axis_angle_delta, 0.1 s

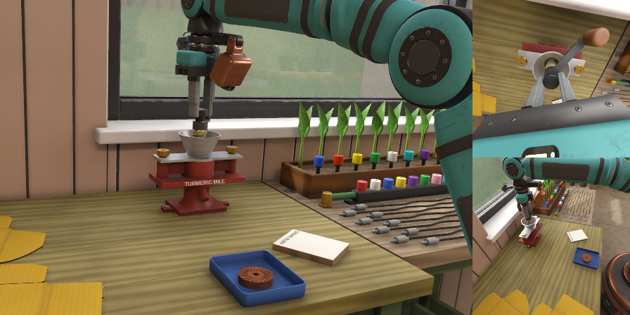R 853 248 214, 0 0 -100, 49 -87 0, 28. Camera -184 552 372, 91 -34 -23, -34 -94 7

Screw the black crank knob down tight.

position: 0.0 0.0 -0.1; rotation: -0.68 0.71 0.19 0.1; gripper: 4.0
